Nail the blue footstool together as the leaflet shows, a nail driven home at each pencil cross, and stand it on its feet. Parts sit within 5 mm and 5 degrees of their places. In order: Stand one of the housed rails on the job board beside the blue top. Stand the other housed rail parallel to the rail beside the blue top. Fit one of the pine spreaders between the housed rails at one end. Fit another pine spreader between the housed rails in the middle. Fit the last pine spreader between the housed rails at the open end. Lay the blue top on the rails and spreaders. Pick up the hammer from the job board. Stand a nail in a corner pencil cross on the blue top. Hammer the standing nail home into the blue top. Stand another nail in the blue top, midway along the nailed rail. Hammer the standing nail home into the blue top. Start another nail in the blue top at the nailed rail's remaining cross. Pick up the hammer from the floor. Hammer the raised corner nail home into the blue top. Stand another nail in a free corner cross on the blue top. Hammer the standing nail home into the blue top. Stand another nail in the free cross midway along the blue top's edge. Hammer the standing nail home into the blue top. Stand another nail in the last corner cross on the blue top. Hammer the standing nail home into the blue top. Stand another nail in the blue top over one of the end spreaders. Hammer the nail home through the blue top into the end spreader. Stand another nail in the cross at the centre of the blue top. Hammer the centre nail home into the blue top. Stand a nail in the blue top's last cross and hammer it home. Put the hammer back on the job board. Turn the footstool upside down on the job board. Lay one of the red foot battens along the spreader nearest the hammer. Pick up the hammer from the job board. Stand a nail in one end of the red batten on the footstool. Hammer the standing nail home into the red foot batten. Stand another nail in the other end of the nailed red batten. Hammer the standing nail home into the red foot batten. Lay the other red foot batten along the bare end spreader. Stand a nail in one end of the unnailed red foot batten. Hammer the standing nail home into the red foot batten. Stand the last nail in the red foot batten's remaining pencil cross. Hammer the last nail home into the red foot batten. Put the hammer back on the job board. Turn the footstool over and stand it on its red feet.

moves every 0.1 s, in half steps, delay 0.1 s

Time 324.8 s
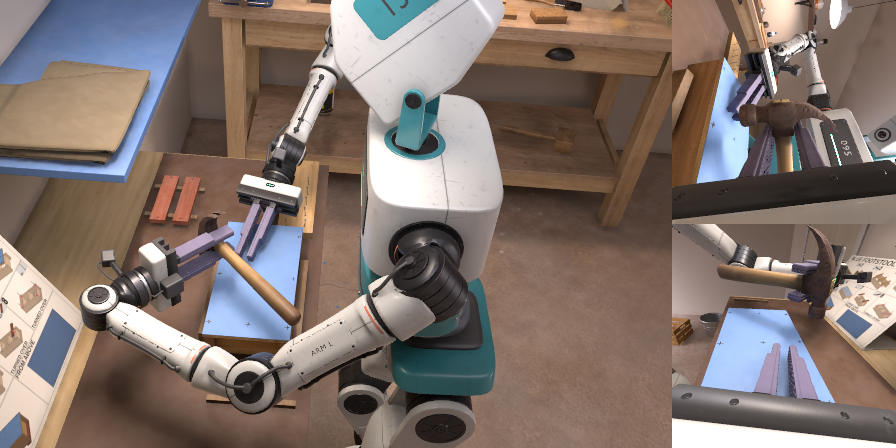C542 R470761511471533410405500531014e520700629 L466736500573500568501400499030e484741422

L500348500575500571500
L500372500583500576500e479472519
L500402500584500574500
L498416501582500575500
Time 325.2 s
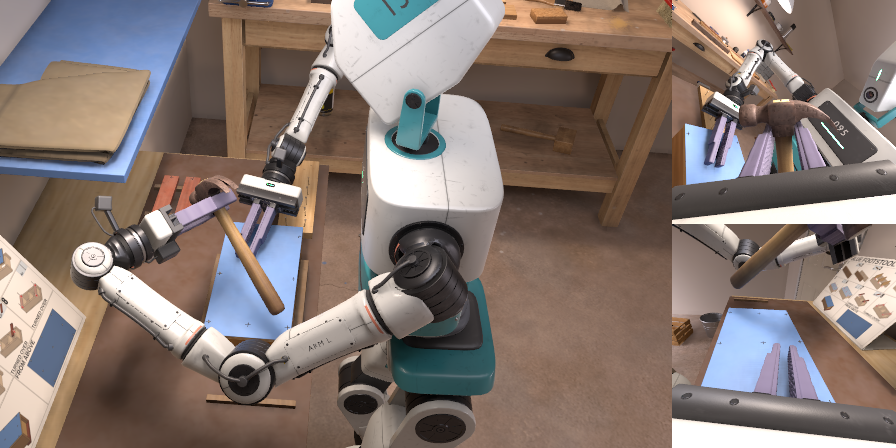C542 R470761511471533410405500531014e520700629 L466708500573501568549430448030e480735426

L500438500563500560500
L501472502530500528500
L498492501508500504511
hold
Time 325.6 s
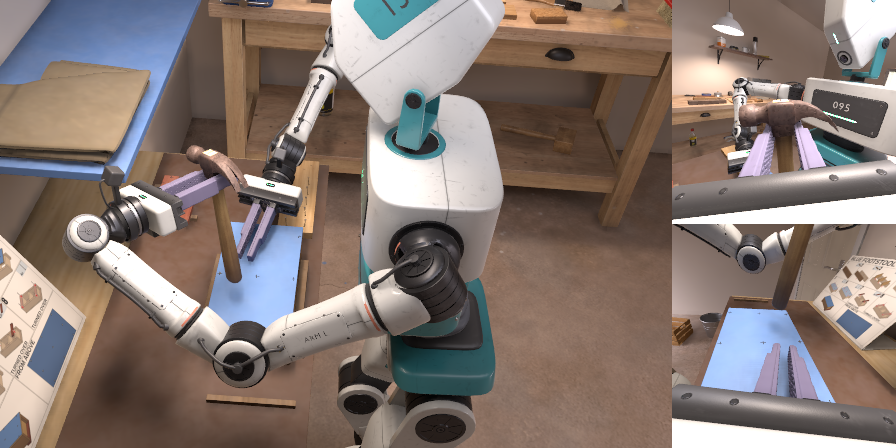C542 R470761511471533410405500531014e520700629 L466698500573501568566473430030e478733429

hold
hold
hold
hold
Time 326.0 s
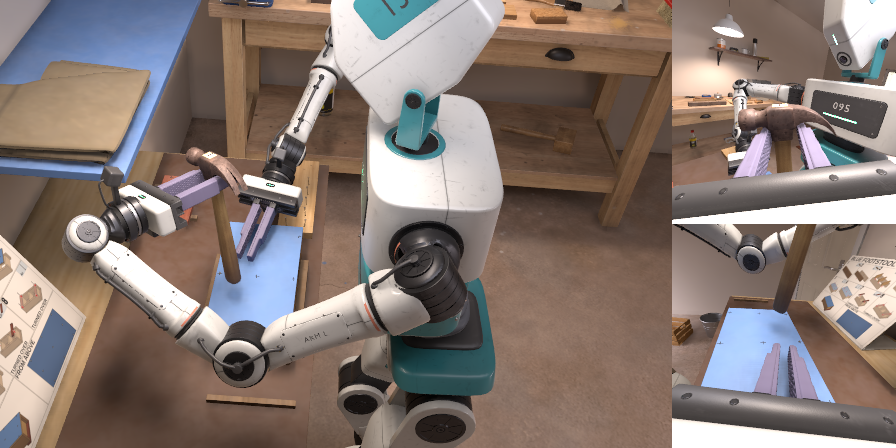C542 R470761511471533410405500531014e520700629 L466698500573500568566472430042e478733429

L500500500500500500460
L500500500500500500460
L500498500500500500460
hold
L500498500500500500461
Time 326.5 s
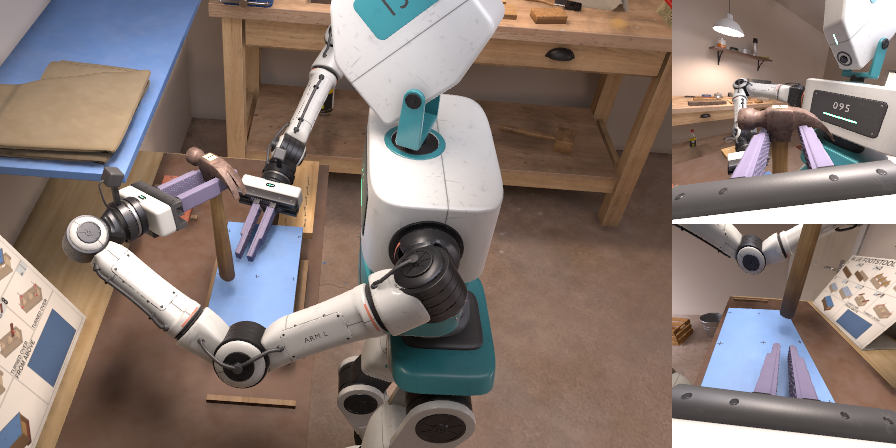C542 R470761511471533410405500531014e520700629 L466698500573500569566472430031e478733429

hold
L498516501482500483500
L498546501449500451500
L498574501427500429500
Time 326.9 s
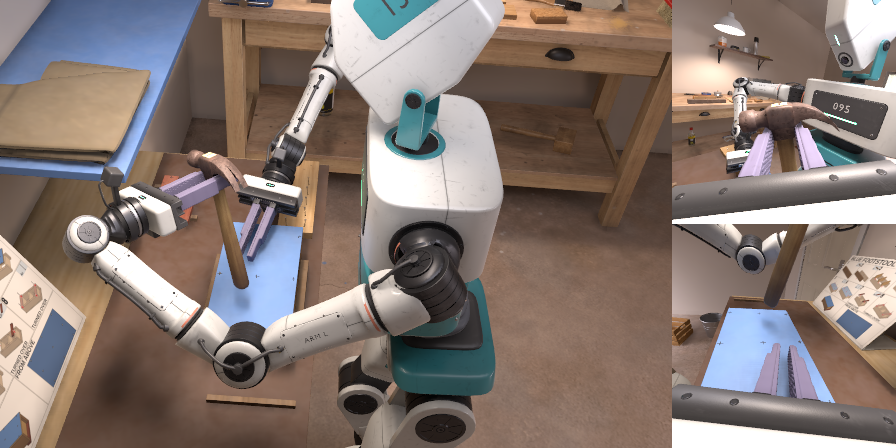C542 R470761511471533410405500531014e520700629 L466701500573501568562458434031e479735427

L500588500419500423500e514516466
L500612500417500424500
L497650499418500425500
L499634498438500442500
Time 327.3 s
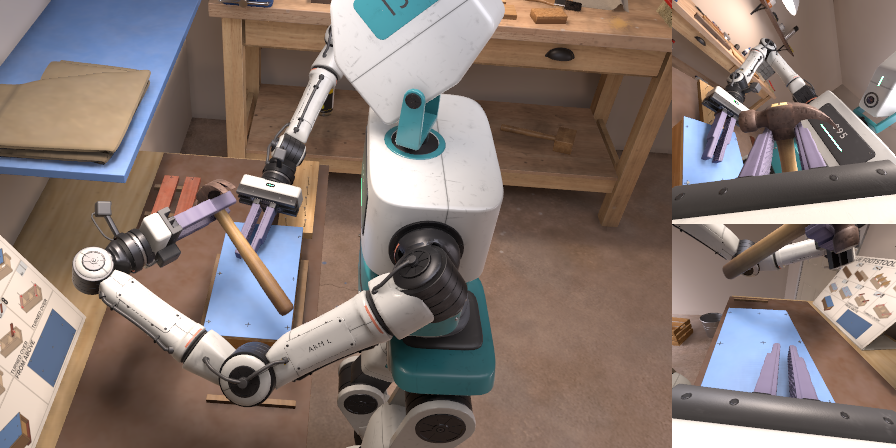C542 R470761511471533410405500531014e520700629 L466723500573500568520404479031e484740422

L500566500470500472500
hold
hold
hold
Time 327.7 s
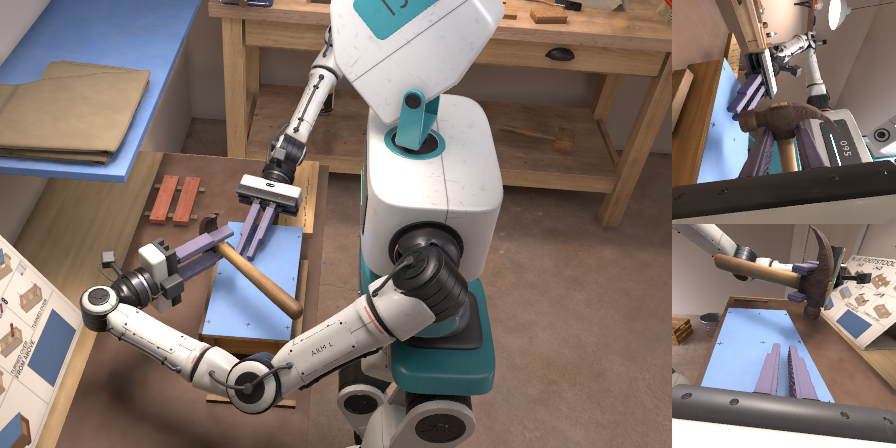C542 R470761511471533410405500531014e520700629 L466737500573500568500400500031e485741422

L499462498529502487500
L499434498555502474500
L499452498542500480500
L501506504507500496500
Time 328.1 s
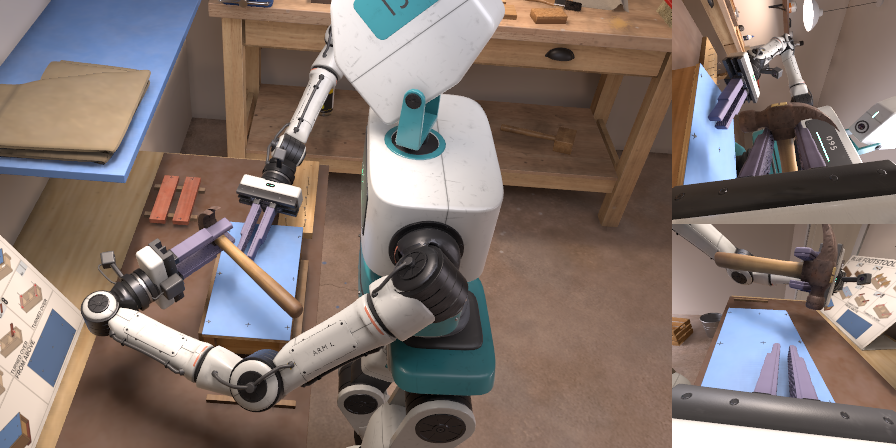C542 R470761511471533410405500531014e520700629 L466729500572476565489404476031e487746427

L511642522454500506500e501500489
L520728531424500512500e503500489
L503548503484500501500e503502495
L485356478546500492500e501500502
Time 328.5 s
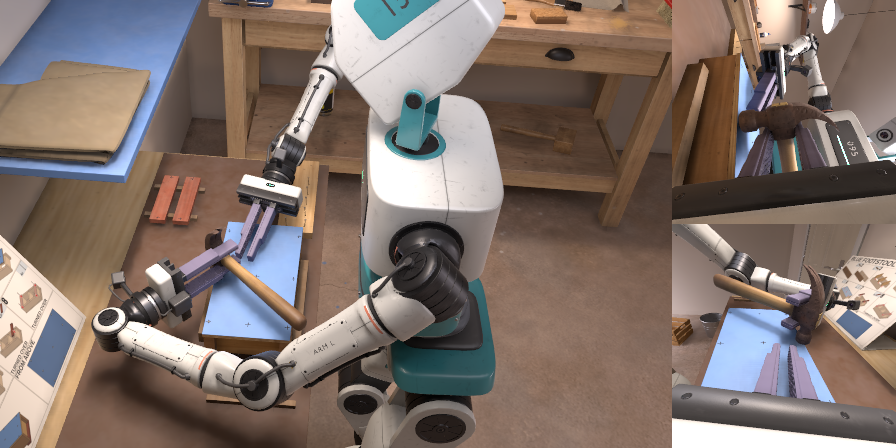C542 R471761511471533410405500531014e520700628 L468750503573495568494400499036e487745426

L480336477555500489500e498500507
L497446490515500500500
L514634519454500506500
L518730530423500510500
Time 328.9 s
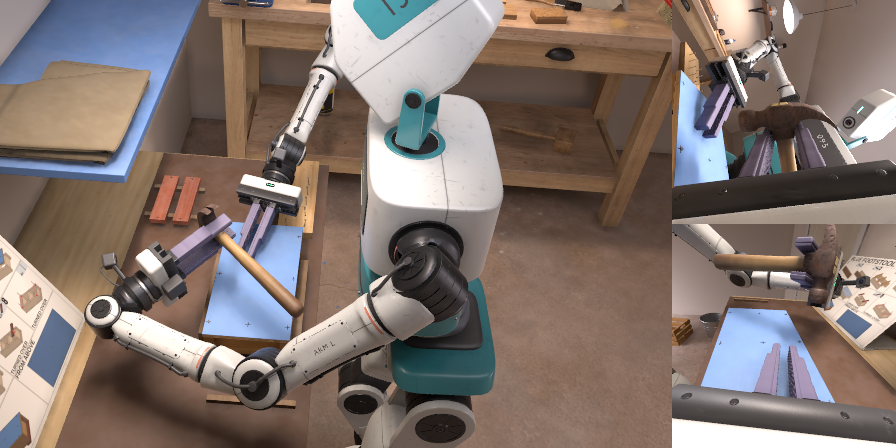C542 R471761511471533410405500531014e520700629 L467733501572479566490403480031e487746426

L503546503485500500500e501500496
L487354479546500492500e497496497
L480336477555502489500e495498506
L495446491514502498500
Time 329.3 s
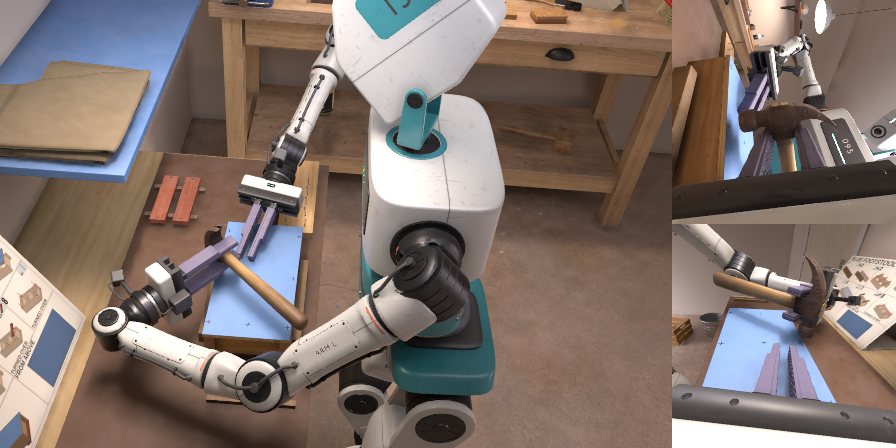C542 R470761511471532410405500530014e520700629 L466732500572476565489403477030e486745427

L512632519456500506500
L520728529424498512500
L503546503485500500500e503500495
L487354479545500490500e497496499
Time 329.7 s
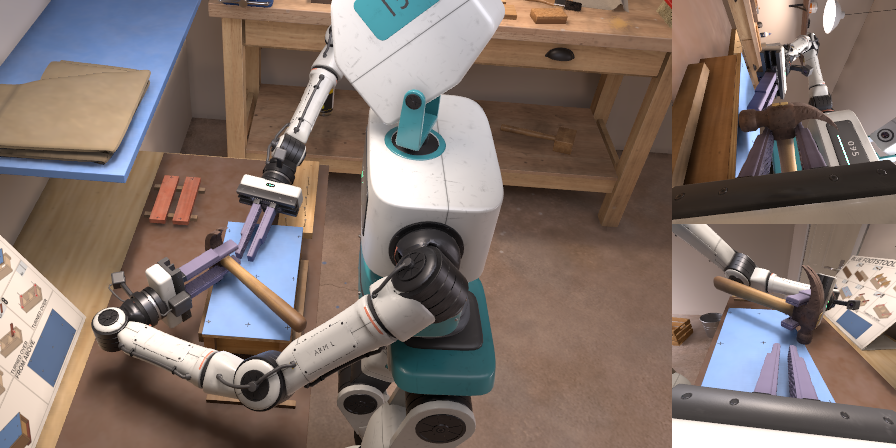C542 R471761511471533410405500531014e520700629 L468750503573496569494400500039e487746426

L481336479555500489500e496498508
L497444490516502499500e496494501
L512632517456500506500e502502493
L517728528424500512500e505504494
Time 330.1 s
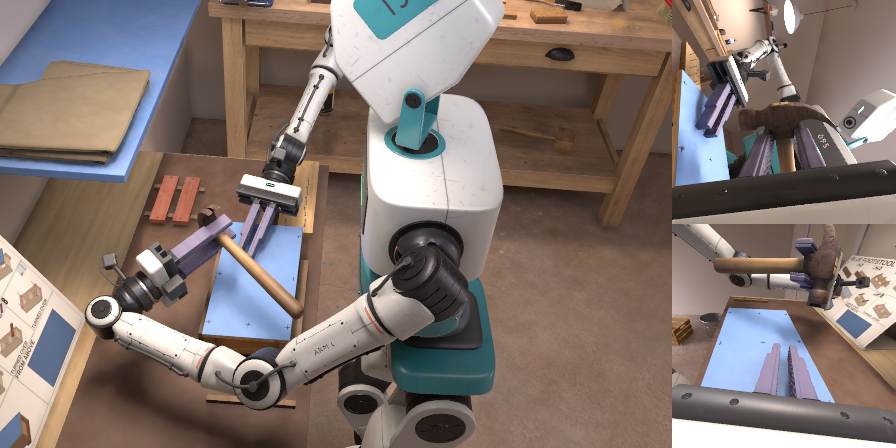C542 R471761511471533410405500531014e520700629 L467733501572479566490403480030e487746426

L503546503485500500500e503502497
L487354479545500490500e501500502
L483336478555500489500
L497444490516502499500
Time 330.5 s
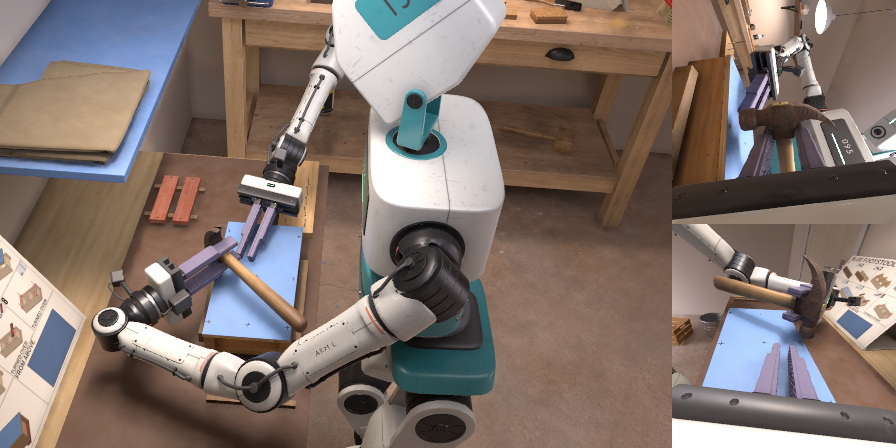C542 R470761511471533410405500530014e520700629 L466732500572476565489403477030e487746427

L512632519456500506500
L518726530424500512500e502502493
L503546503485500500500e500500494
L486356477545500490500
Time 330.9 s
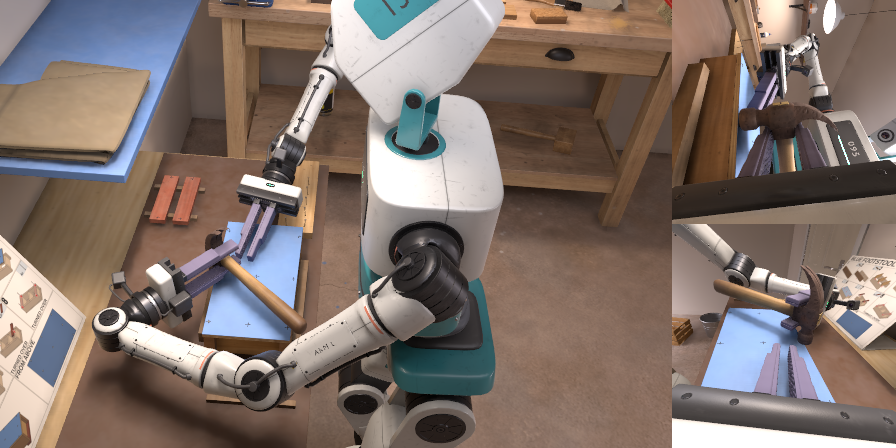C542 R471761511471533410405500531014e520700629 L468750503573495568494400499037e487746426

L480336477555500489500
L497444490516502499500
L514632519456500506500e501500491
L518726530424500512500e503500491
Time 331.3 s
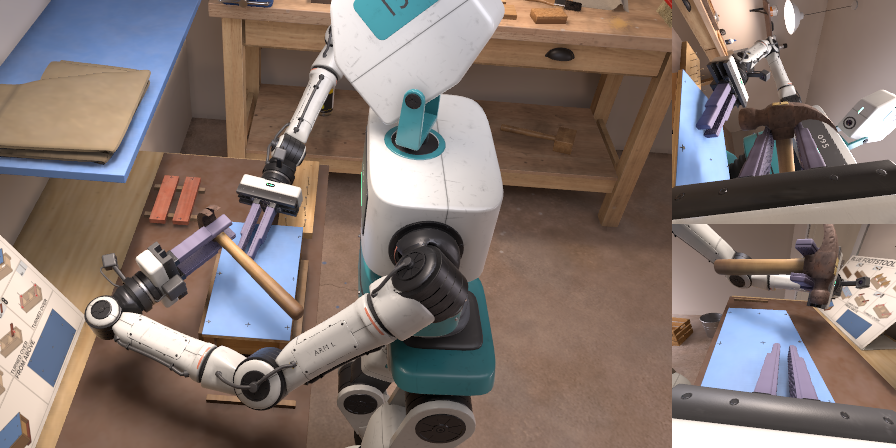C542 R471761511471533410405500531014e521700629 L467733501572479566490403480030e487746427

L503546503485500500500e501500496
L486354477546500492500
L480336477555500489500
L495446491515500500500
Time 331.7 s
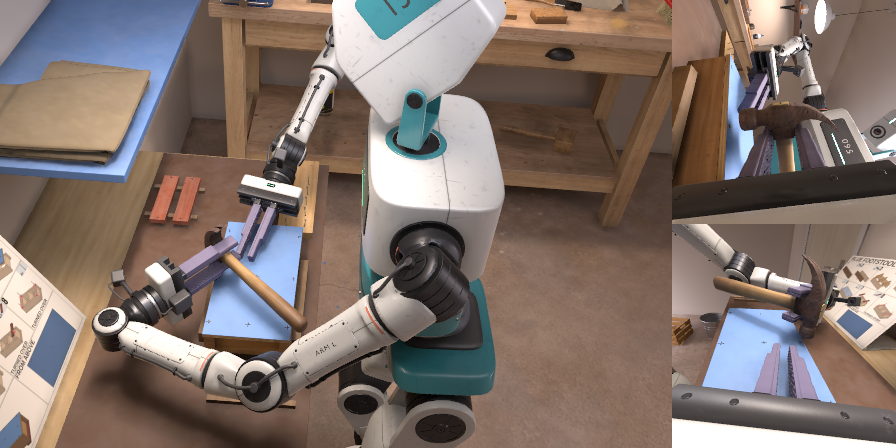C542 R470761511471533410405500530014e520700629 L466731500572476565489403477031e487746427

L514632519456500506500
L519726527424500512500e502502493
L503546503485500500500e500498494
L485354480545500490500e498498501
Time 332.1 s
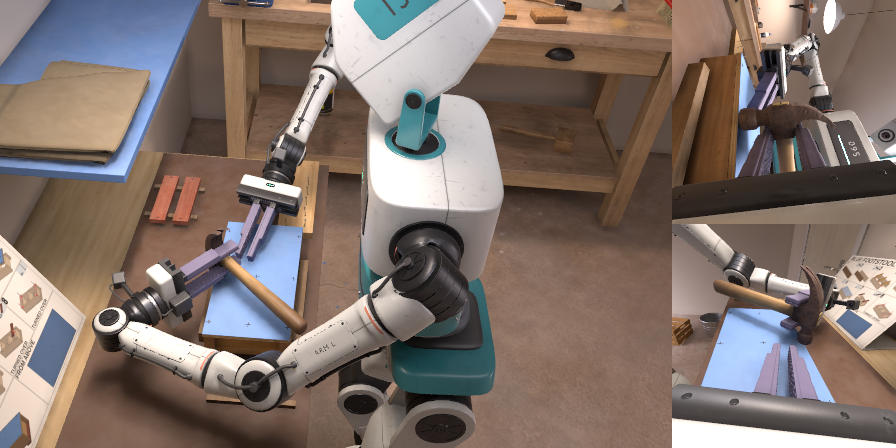C542 R471761511471533410405500531014e520700628 L468750503573496568495400500037e487746426

L480336477555502489500e496498508
L496444489516502499500
L514632519456500506500
L518728530424498512500
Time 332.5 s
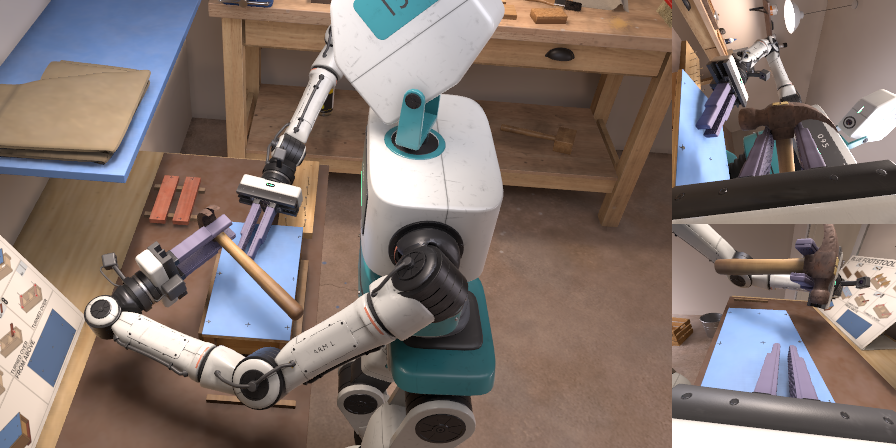C542 R471761511471533410405500531014e520700629 L467733500572479566490403480030e487746427

L501546504485500500500e501500496
L485354480545500490500e497496499
L480336477555500489500
L496444489516502499500
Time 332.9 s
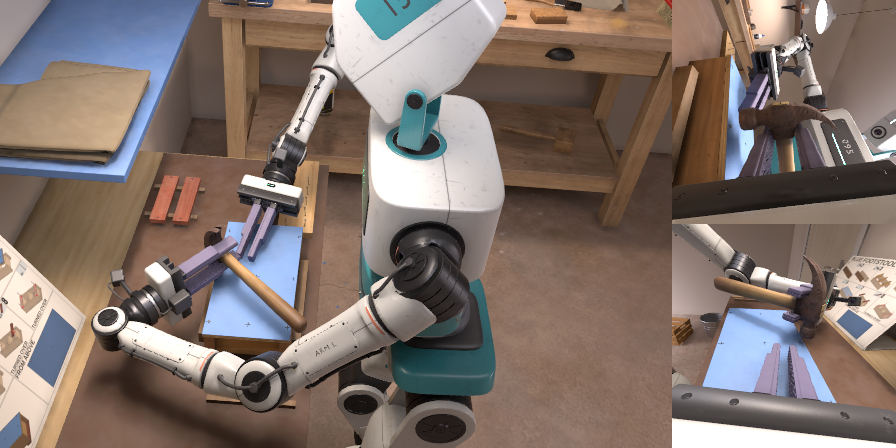C542 R470761511471533410405500530014e520700629 L466732500572476565489403477030e487746427

L514632519456500506500
L519726532424500512500e505504494
L503546503485500500500e501500496
L486360477542500493500e497496497
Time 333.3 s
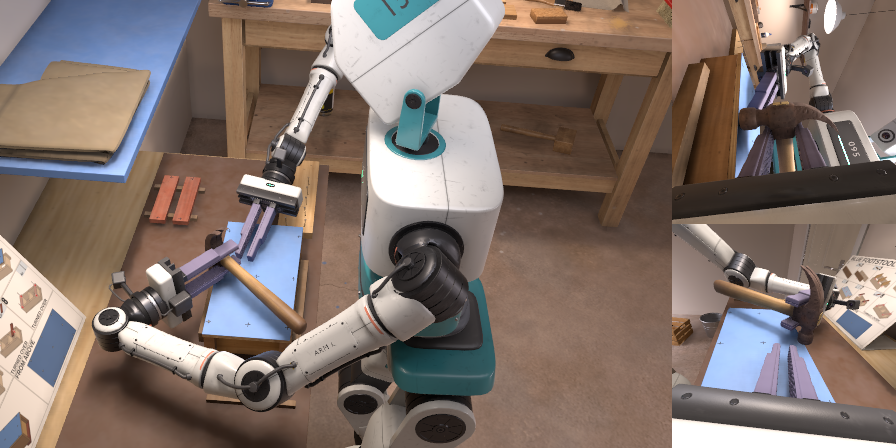C542 R471761511471533410405500531014e520700629 L468750503573496568494400500037e487746426

L481372479526500502500
L493482490471500522500
L499534496463500516500
hold
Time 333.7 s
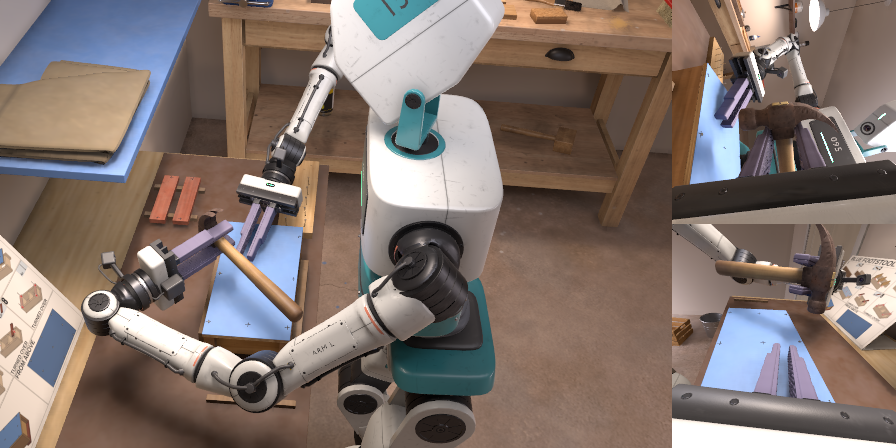C542 R471761511471533410405500531014e521700629 L466736500573498568500400498031e485742422

hold
hold
R499496504
R501480510
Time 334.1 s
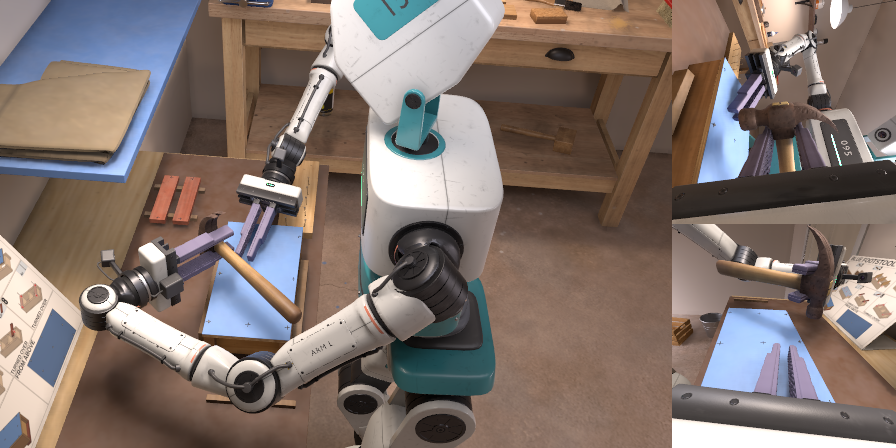C542 R470761511471533410405500531014e521699629 L466737500573500568500400500031e484741422

R513476534503502501500e545476517
R525488559501504502500e579486525
R528496567498506501500e594502525
R526498561497506499500e603522520
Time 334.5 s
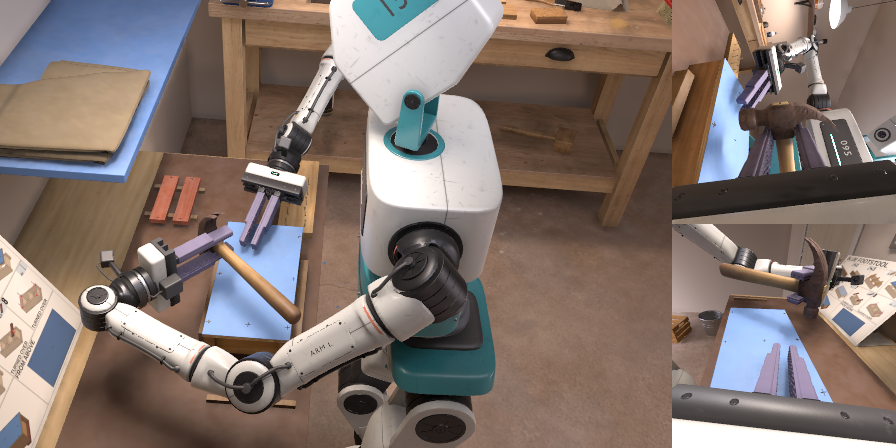C542 R474757521468534411406499533014e535696633 L466737500573500568500400500031e484741422

R525500559498504501500e611536513
R529500571500504500500e629544503
R537502589501508497500e641532489
R540506601501510497500e628502480
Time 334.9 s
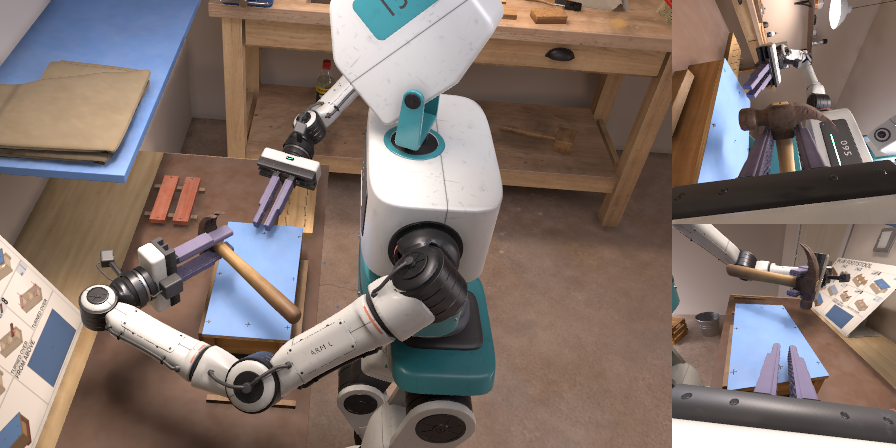C542 R479756535464533412407500537014e563704634 L466737500573500568500400500031e484741422

R541504602502508499503
R538500601500508500500
R538500601500508500507
R538500601500508500500
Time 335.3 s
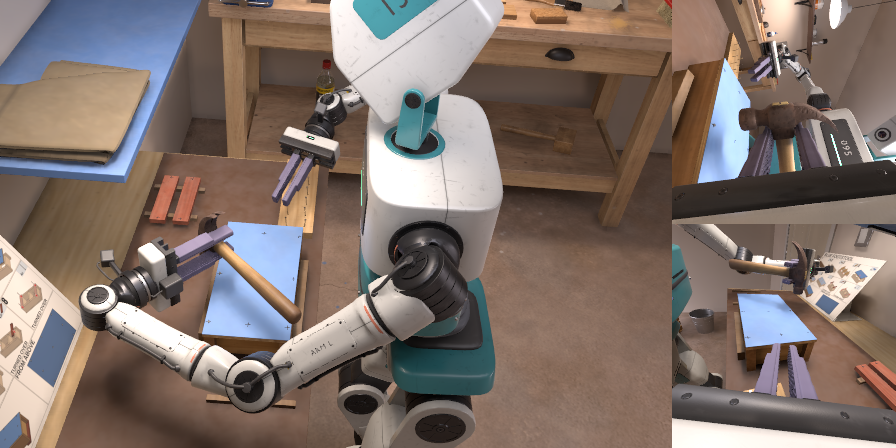C542 R488757558458534416410500544014e585702627 L466737500573500568500400500031e484741422

R538498601501508502505
R538500601501508502500
R538508599500506500500e531504480
R535524590500506500500e515510489
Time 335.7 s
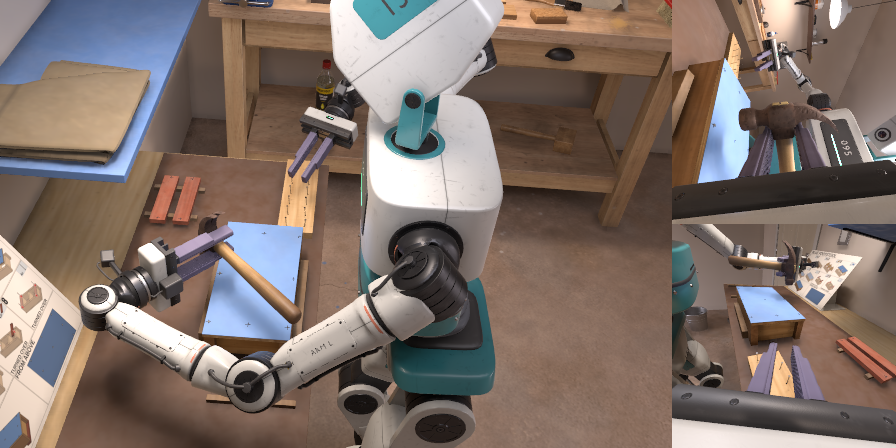C542 R497758579453535419413500550024e596702621 L466737500573500568500400500031e484741422

R530542581500506500500
R524550564500506500500
R517546547501504502500
R511530528
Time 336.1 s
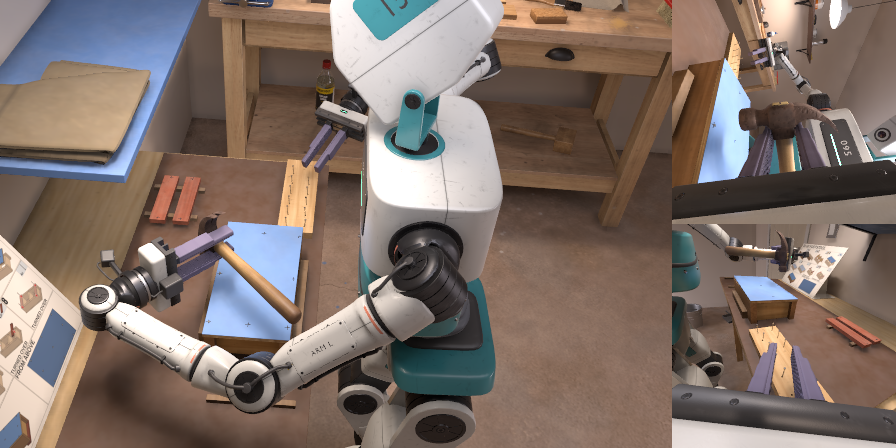C542 R503767595450534421416500554024e595705621 L466737500573500568500400500031e484742422

R504512511502502499500
hold
hold
hold
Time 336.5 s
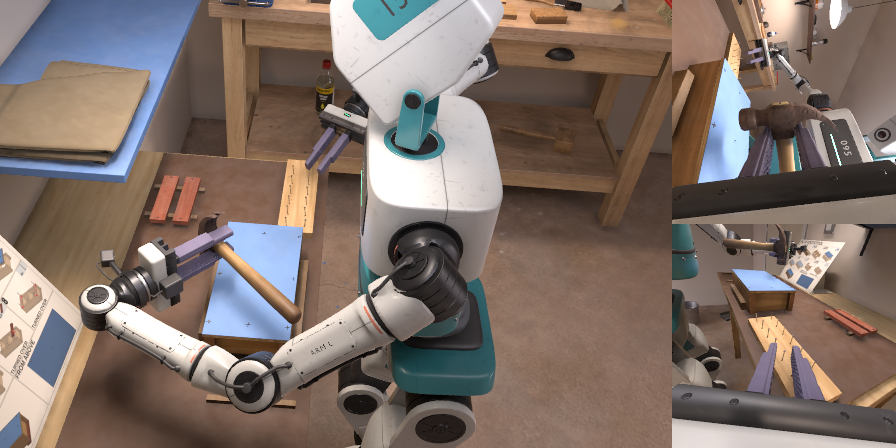C542 R504769597449535422416500555024e595705621 L466737500573500568500400500031e484742422

Re508522491
Re515544483
Re517556476
Re521570466
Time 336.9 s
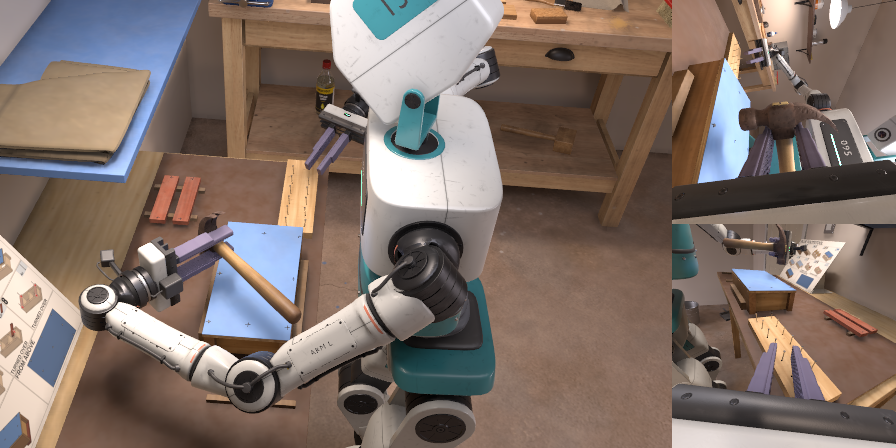C542 R504769598449535421416500555024e597712618 L466737500573500568500400500031e484741422

R500500500e512570467
Re505566469
Re500568466
Re495568466
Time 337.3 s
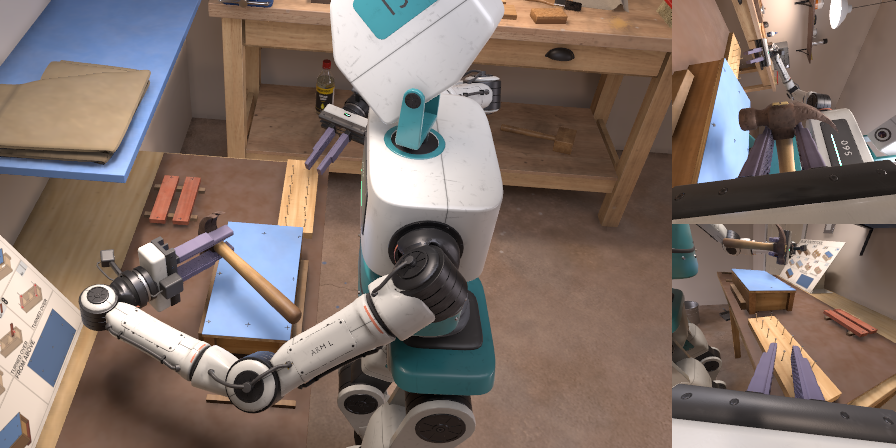C542 R504770598449535422416500555024e599727610 L466737500573500568500400500031e484741422

Re489568466
Re482570464
R500500500e479562467
Re483536480
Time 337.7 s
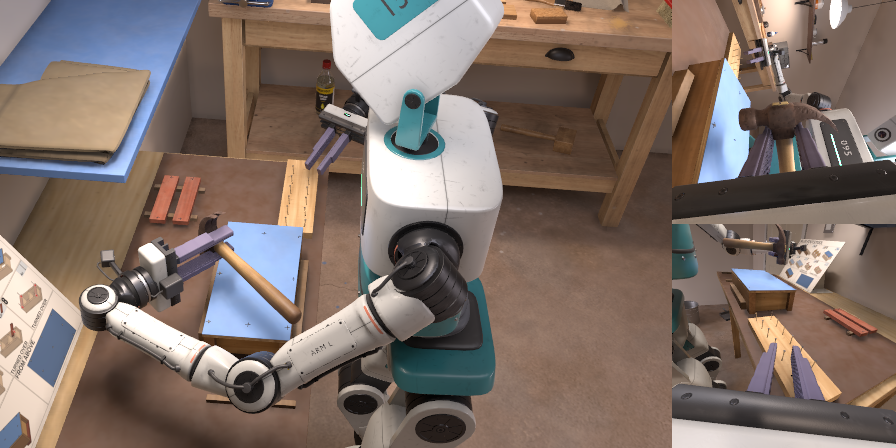C542 R504769598449535422416500555024e596742602 L466737500573500568500400500031e484741422

hold
hold
hold
hold
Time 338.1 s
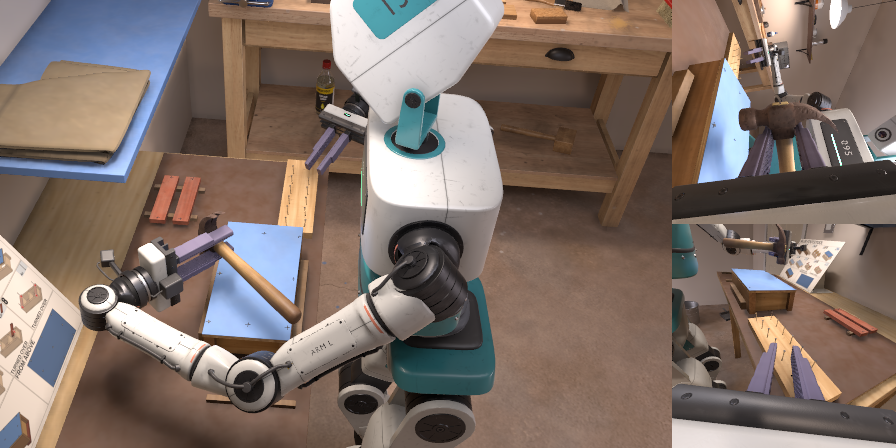C542 R504769598449535422416500555024e596743602 L466737500573500568500400500031e484741422

R494514495498500501492e501494508
R490526488498498501491e502488512
R489524485e501488510
R489516485e504490505
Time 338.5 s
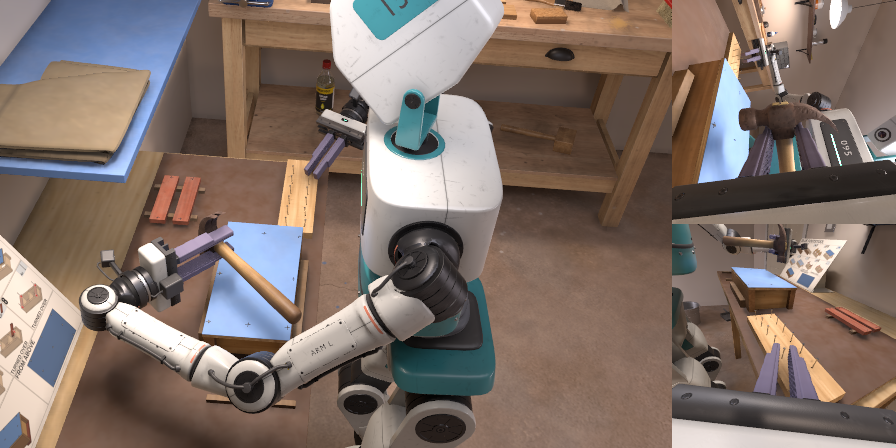C542 R502773596449534421416500554015e596741604 L466737500573500568500400500031e484741422

R494508489e503494503
hold
R500500500
R501500502500500500485
hold
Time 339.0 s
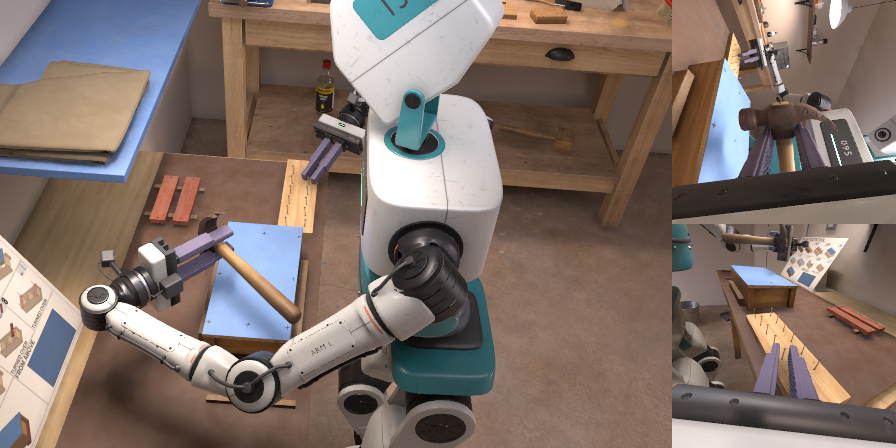C542 R501775594449534421416500554015e596741604 L466737500573500568500400500031e484741422

hold
hold
hold
hold
R502496499501502502500e506492500 L503496516500492500500
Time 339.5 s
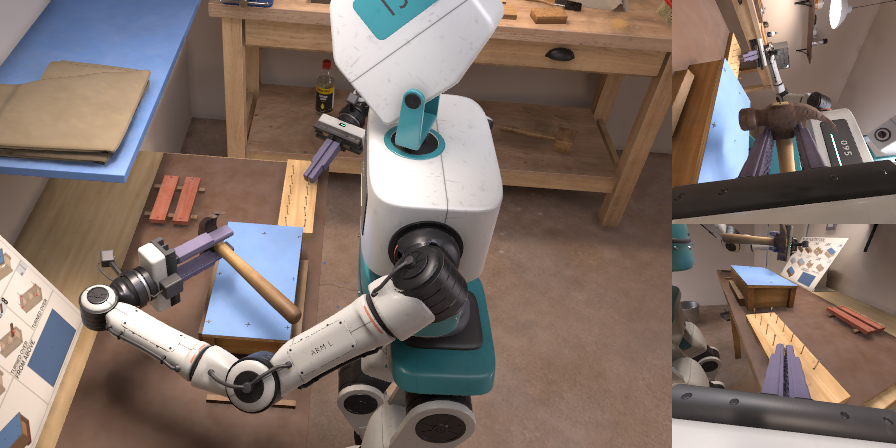C542 R501775594449534421416500554003e596741604 L466737500573500568500400500031e484741422

R502490499e512482505 L505492534500482500500
R502474499e512470513 L505490549500472500500
R499458498e515458520 L504488560500466500500
R493440490e516446524 L504486564500464500500
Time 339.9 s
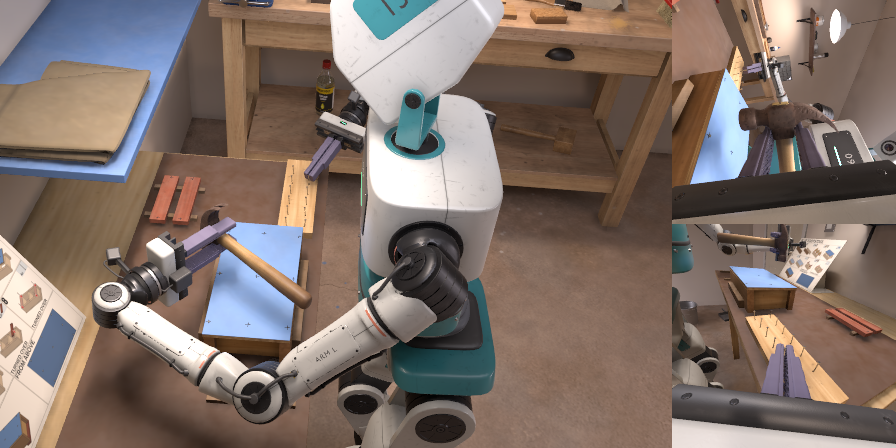C542 R501771594448534421416499555003e599734607 L466736508562501579501400501031e491747417

R485430478e515436527 L504484566502464499500
R476430464500500500500e510426530 L504484566502464499500
R465440448e501432531 L504486564502464499500
R455464430e488460527 L503486562500464500500
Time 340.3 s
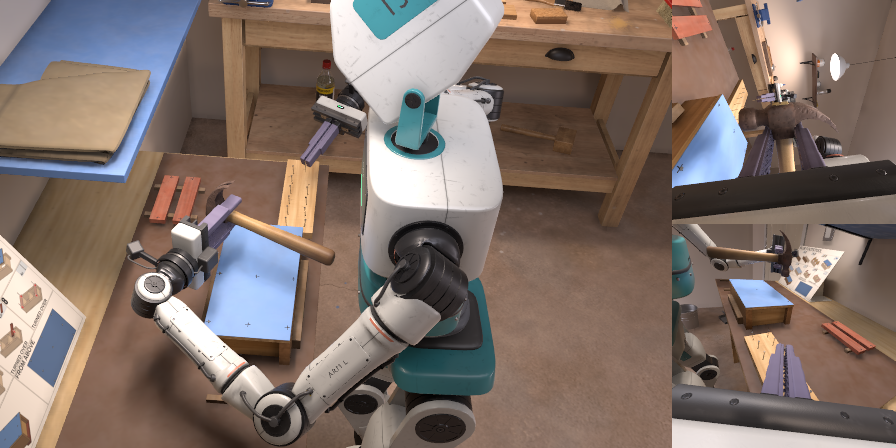C542 R497756588449535422416499555003e600719613 L467733523538501593501400501031e499754414

R447488418 L504486560500466500500
R443500413 L503486549502472499500
R441502412 L503488537502478499500
R441504412 L502492518
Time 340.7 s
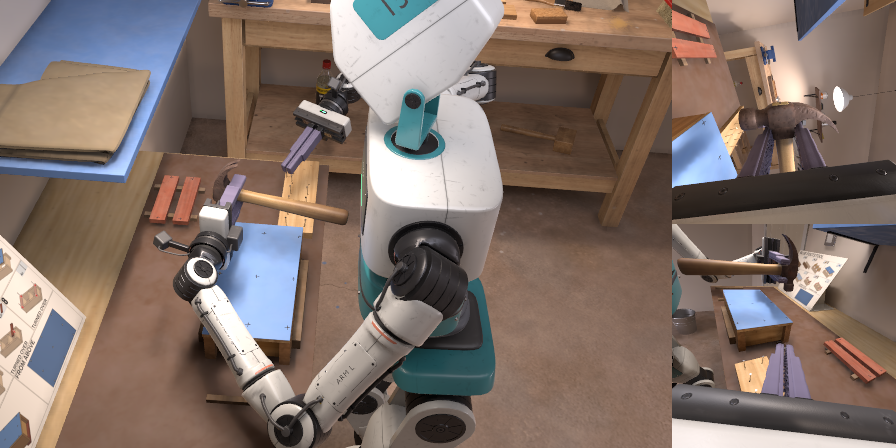C542 R486754570449534421416500554003e592717620 L468731534515501599500400501031e503757413

R444502417
R453502431e425470543
R467502448e434462536
R483502472e460476519
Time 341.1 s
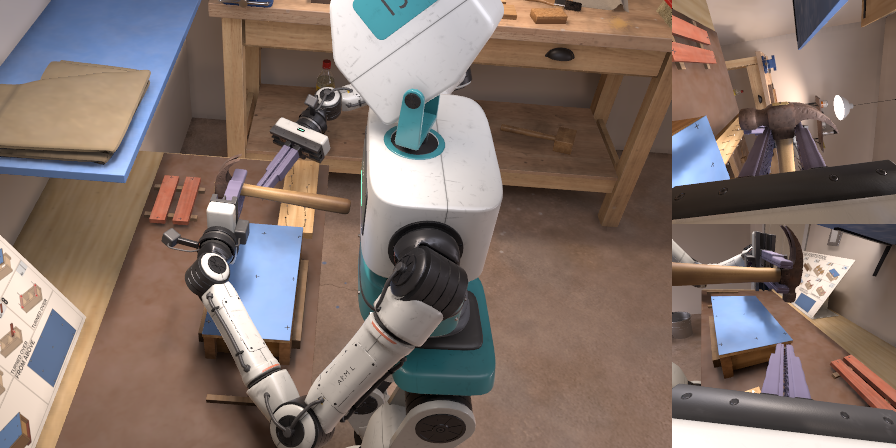C542 R474754553449534421416500554003e577711629 L468731536512501599500400501031e503757413

hold
hold
hold
hold
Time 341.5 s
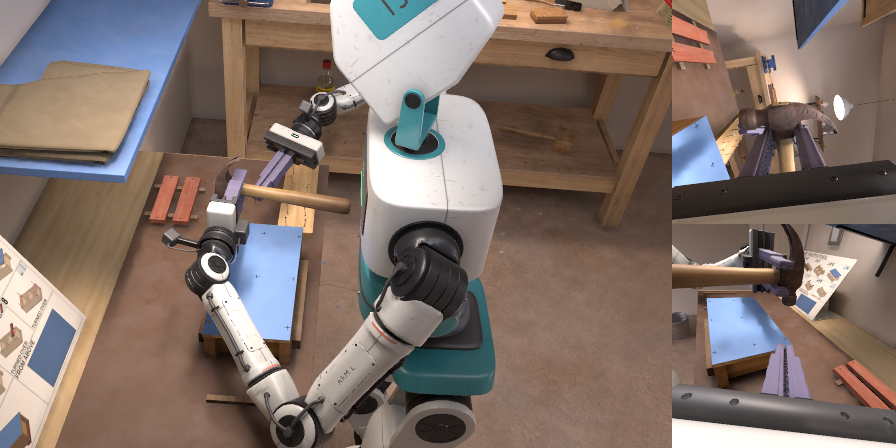C542 R473754551448534421416499555003e575710630 L468731536512501599500400501031e503757413

hold
R489502487500500500505e474486510
R478502469e447476519
R468502453e421470521 L498498501
R464502446e407468519
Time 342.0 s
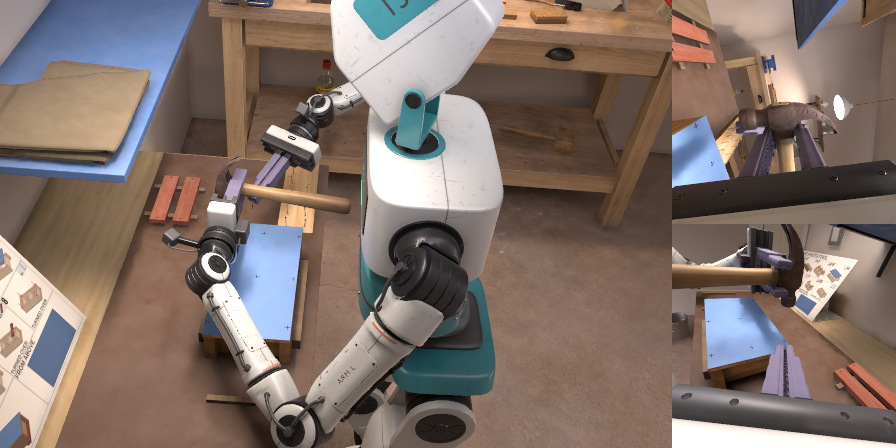C542 R470754547449534421416500555003e565705633 L468731536512501599500400501031e503757414

R465502448500500500500e403468512
R467504454
R473506462
R481508473
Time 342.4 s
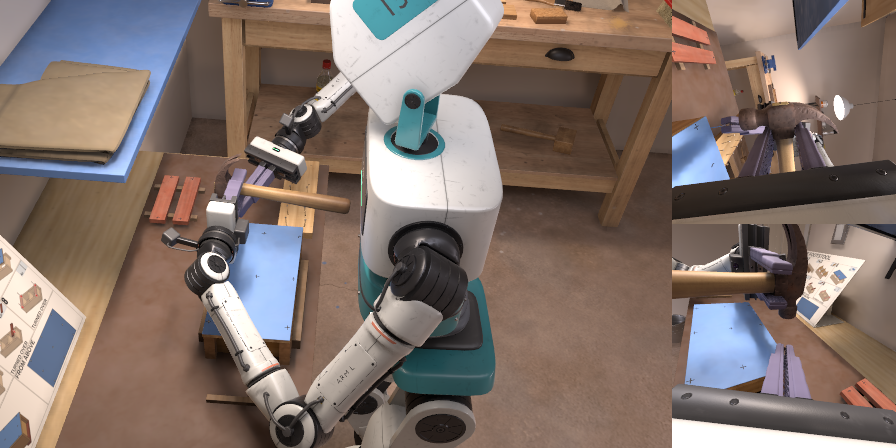C542 R462755536449534421416500554003e545699635 L468731536512501599500400501031e502757414

R491506484
R496502495
R500504500
R501506502e504508499
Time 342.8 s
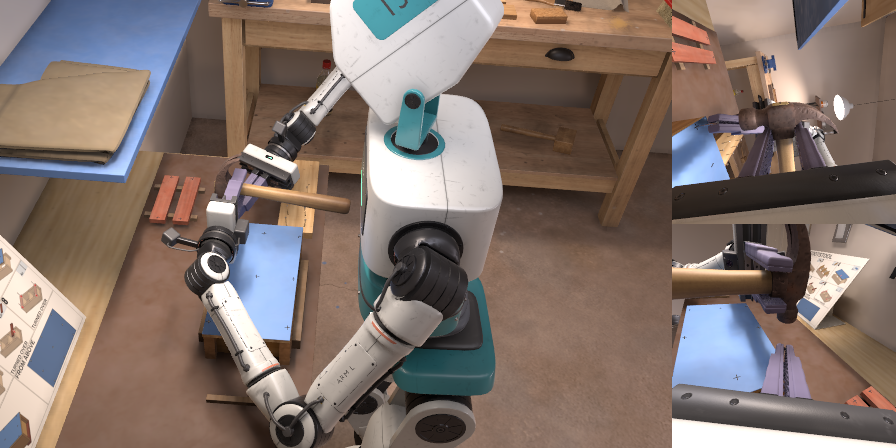C542 R460756533449534421416500554003e541699634 L468731536513501599500400501031e503757414

R501510502499500498500e504508499
R501514502
R501518502
R501520502 L500498500500498500500
